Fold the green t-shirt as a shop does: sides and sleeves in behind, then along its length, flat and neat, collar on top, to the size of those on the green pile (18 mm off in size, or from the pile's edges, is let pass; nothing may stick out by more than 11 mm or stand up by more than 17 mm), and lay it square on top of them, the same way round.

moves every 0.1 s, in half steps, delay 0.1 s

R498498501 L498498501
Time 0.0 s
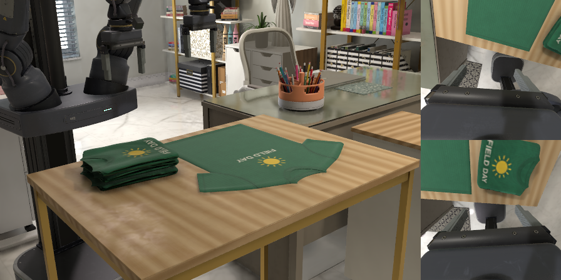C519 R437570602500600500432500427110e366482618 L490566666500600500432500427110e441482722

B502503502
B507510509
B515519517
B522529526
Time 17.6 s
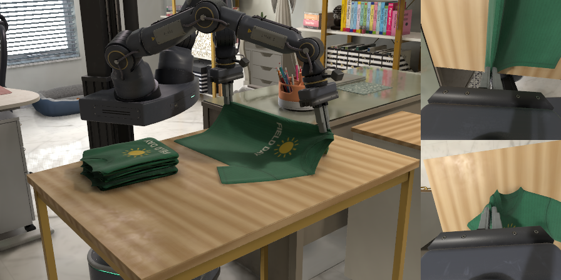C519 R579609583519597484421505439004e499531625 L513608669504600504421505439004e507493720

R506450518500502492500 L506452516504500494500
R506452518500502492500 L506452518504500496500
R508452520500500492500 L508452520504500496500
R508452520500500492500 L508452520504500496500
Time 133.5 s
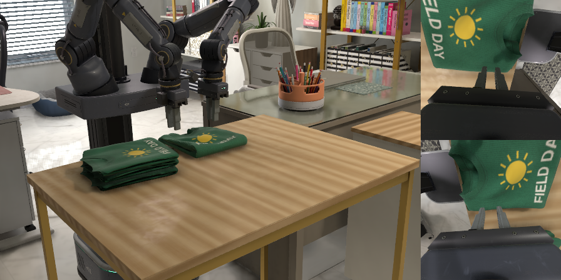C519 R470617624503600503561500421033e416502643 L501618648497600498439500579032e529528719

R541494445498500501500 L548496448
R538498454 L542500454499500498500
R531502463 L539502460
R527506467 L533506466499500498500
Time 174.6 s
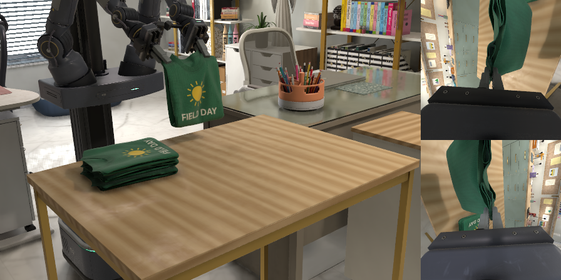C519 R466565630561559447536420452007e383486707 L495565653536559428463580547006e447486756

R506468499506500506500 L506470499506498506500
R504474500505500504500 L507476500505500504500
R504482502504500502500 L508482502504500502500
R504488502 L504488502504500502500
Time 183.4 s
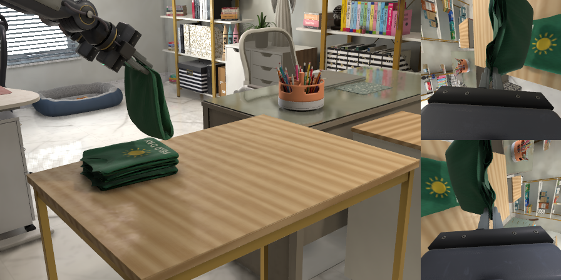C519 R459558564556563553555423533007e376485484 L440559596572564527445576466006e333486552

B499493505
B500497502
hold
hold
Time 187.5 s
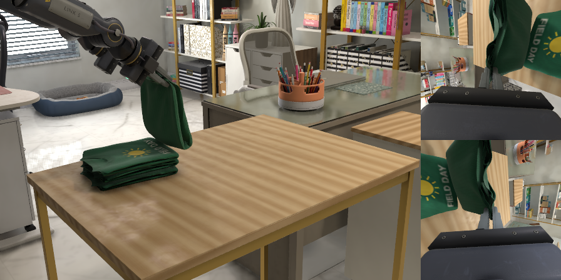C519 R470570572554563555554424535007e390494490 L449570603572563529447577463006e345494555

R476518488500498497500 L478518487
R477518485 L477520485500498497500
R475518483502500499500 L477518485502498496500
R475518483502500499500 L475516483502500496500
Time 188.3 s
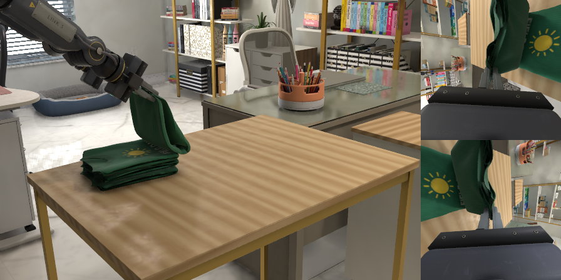C519 R461577566556561556551421534007e386492490 L440577597574561530450579464006e341491557

R473520483502500496500 L475520483
R475518483502500496500 L475518483502500496500
R475518483502500496500 L474516484504500495500
R475518483502500496500 L475516483504500495500e496500515
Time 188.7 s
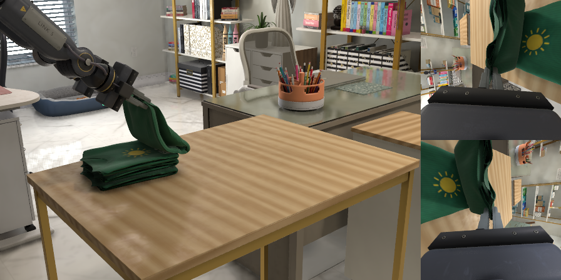C519 R456581563558558558549419532007e382491491 L435582594575558532452581466006e340491559

R475518483504500495500 L475516483502500496500
R474520484504500495500 L475518483502500496500
R475520483502498496500 L475520483502500496500
R477520485502498496500e502506506 L475520483504500495500
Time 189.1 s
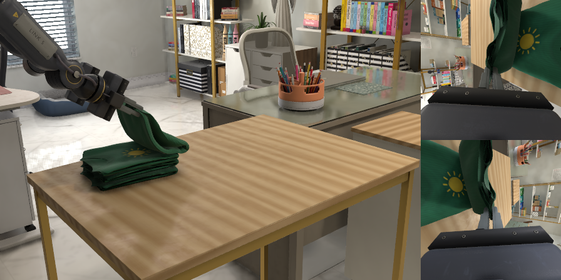C519 R451586559559555559546417530007e380491494 L430586590577554533455583468006e339491561

R478520484504500495500e503508510 L475522483504500495500
R477520485502500493500e500510517 L478522484504500495500
R477520485502500493500 L479520485504500495500
R478522487505500494500 L479522485504500492500
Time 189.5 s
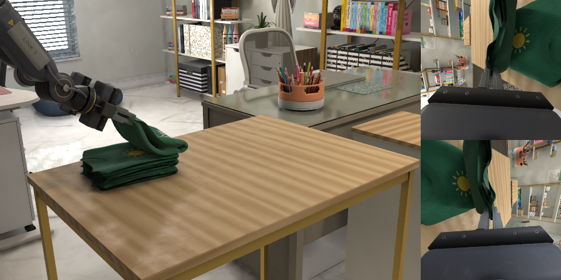C519 R447590556561551560543415529007e380492496 L426590587579551534458585470006e340492562

R479524485505500494500 L479524485504500492500
R479524485504500495500 L479524488504500495500
R481522487504500495500 L481522487504500495500
R482520489504500495500 L482520489504500495500
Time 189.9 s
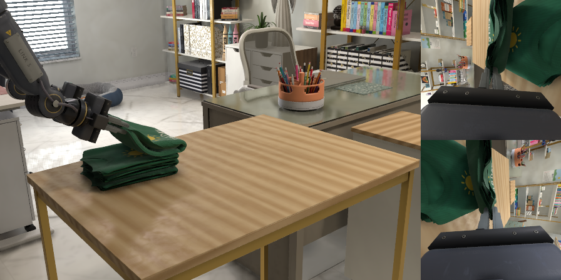C519 R443595554563547562540412526007e380495500 L422595585581547535461588472006e344495563

R486518491504500495500 L485516489502500496500
R489514491502500496500 L487514492502500496500
R490510493500500497500 L491510494
R492508496500500497500 L494508495502500499500
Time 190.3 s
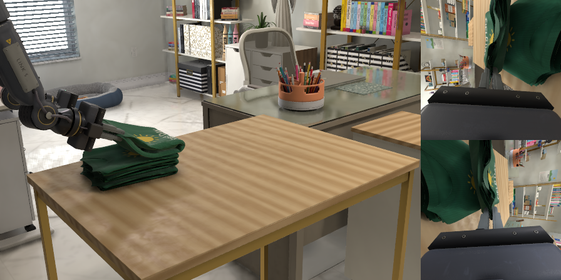C519 R440599551565544562537410524007e381498505 L419599583582544536464590474006e349499563

L495502496
hold
R499498498
hold
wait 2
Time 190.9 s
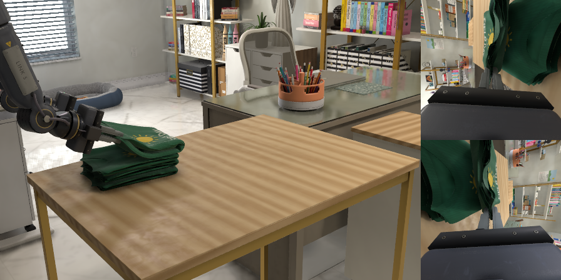C519 R439600551565543563537410524007e381499506 L419600582582543536464590474006e349499562

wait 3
R496500498 L498500497500500497500
R494502495502500499500 L495502496
R490504493502500496500 L491506494502500496500
R489508491504500495500 L487508492504500495500
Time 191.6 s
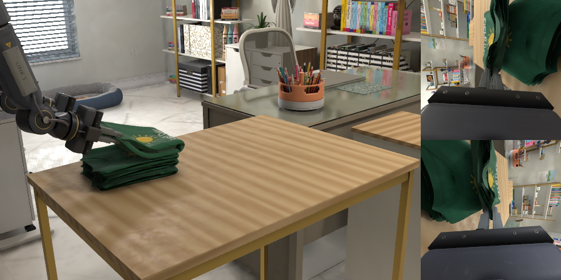C519 R439600551565542563536410523007e381499506 L418600582583542537465590475006e350499562

R486510491504500495500 L486510491504498495500
R485512489504500495500 L485512489504498495500
R485514489504500495500 L486512488505500494500
R486514491504500495500 L487514489505500494500
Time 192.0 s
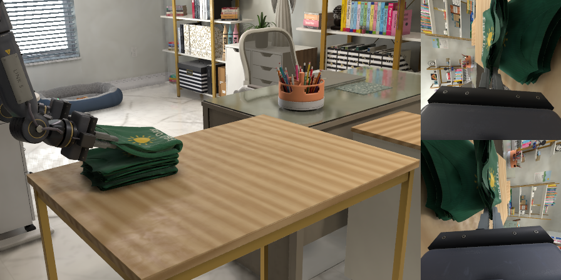C519 R436603549567538564533408521007e382504510 L415603580584537538469592477006e354504561

R489516491504500495500 L487516492504500495500
R489516491505500494500 L487516492504500495500
R490518493505500494500 L490516493505500494500
R490518493505500494500 L490518493505500494500
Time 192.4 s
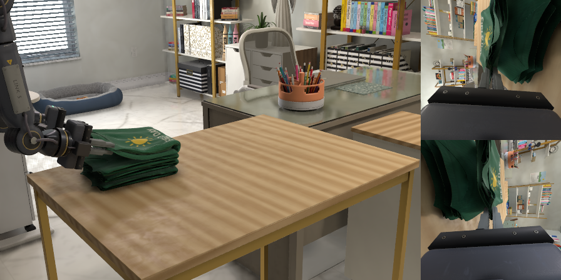C519 R434606548568534565529406518007e383508514 L413606579586534539472594480006e358508560

R491518494504500492500 L491520494504500492500
R491520494504500492500 L491520494502500493500
R493520498504500495500 L495520496505500494500
R496520498504500495500 L496518498505500494500e521538505
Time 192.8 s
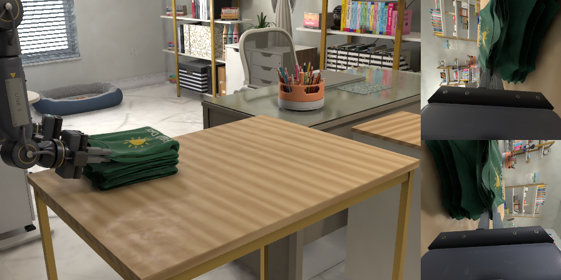C519 R432611547570529566525404515007e386517520 L412611578587528540477596483006e365517559

R498516497505500494500 L496518498504500495500
R496514498504500495500 L496514498504500495500
R497510500502500496500 L499510498
R499508498502500496500 L499508498502500496500
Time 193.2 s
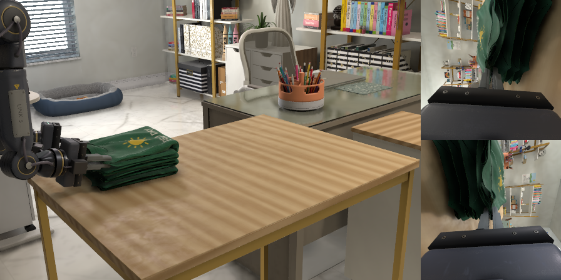C519 R432614546571525566522403513007e387523523 L411614577588524541480597486006e368523559

hold
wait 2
R500500500
hold
R502498499 L500498497498500501500
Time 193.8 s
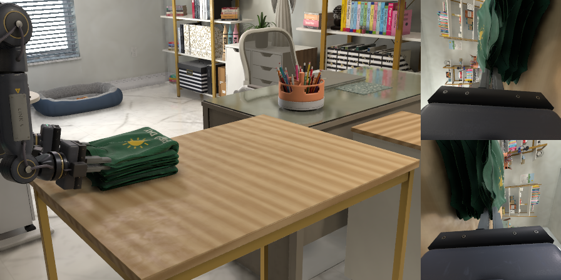C519 R432615546571523567521403512007e387525523 L411615577588523541481597486006e369524559

R503496498498500501507 L501496494498500501510
R503494498 L499494496498500501508
R500492497500500500513 L499492498500500500514
R499492498 L499490498500500500500
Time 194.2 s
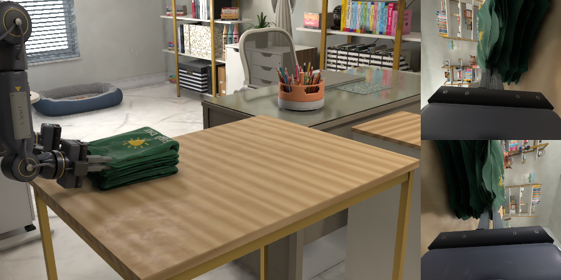C519 R433615546571524566521403513007e387524523 L411615577588524541480597485006e368523559

R497492500500498500516 L499490498500500500517
R497496500 L499494498
R496496498 L497494500
R495496496500500500500 L496496498
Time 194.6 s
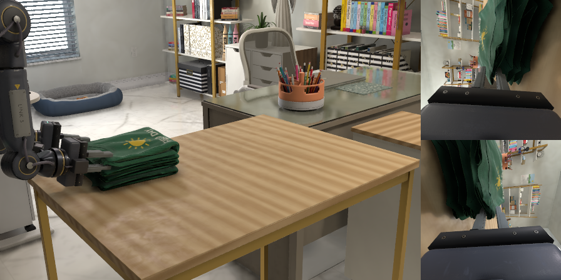C519 R433613546570524567521403513023e387522522 L412613577588524541480597485023e367521559

R494496495 L495496496
R491498494 L491498494
R487498492 L486498491
R483500490 L485500489
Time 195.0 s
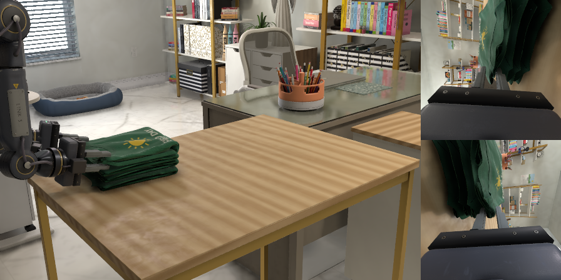C519 R431613545570524567521403513023e387522522 L410613576588524541480597485023e367521559

R482500489 L483500487
R482500489 L483500487
R481498487 L481498487
R481498487 L479498485
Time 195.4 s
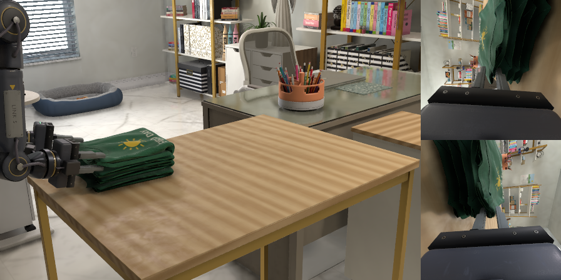C519 R428613543570524567521403513023e386523523 L407613573588524541480597485023e368522557

R479498485 L479498485
R478496487498500501500 L478498487
R477494485 L477494485500500503500
R477492485498500504500 L475492483496500505500
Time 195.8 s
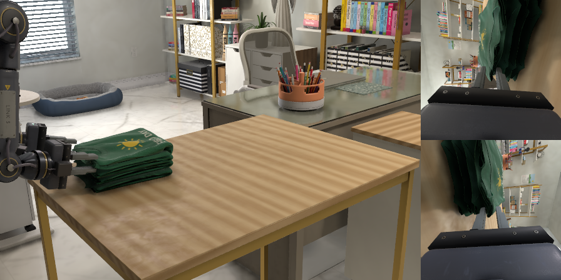C519 R423612540570525567522403514023e385523524 L402612571588525541479597485023e368522556

R478490484496500505500 L478490484496500505500
R479488485496500505500 L479488485496500505500
R481488487498500504500 L481488487498500504500
R483488490498500504500 L483488490498500504500
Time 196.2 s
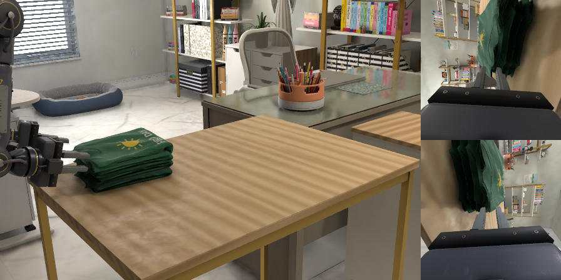C519 R419610537569529566525405516023e383519522 L398610568587529540476595482023e366518555

R487490492 L487490492
R494494495 L494492495
hold
hold
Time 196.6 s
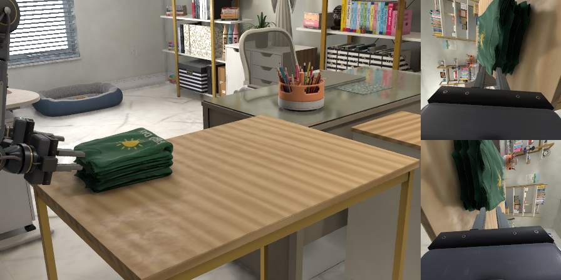C519 R418609536569530566526405517023e382517522 L397609567587531540475595482023e365516554

hold
R498492501500502503500 L500494503498500501500
R500486503499504506497 L502488506495498504497
R502480506499506508500 L501482509494498505500
R506476508497510512500 L504478512492496506500
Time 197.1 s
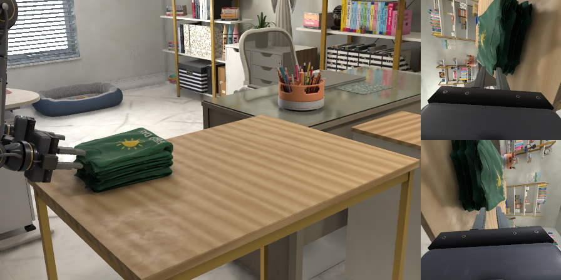C519 R418607537569532564529406516023e381512518 L397607568586533540474594480022e362512556

R509468513496512515500 L509472519489496508500
R512464516495514516500 L513466521487494509500
R516466515494516519500 L515466524485494511500
R517470517495516521497 L519470523484494512497
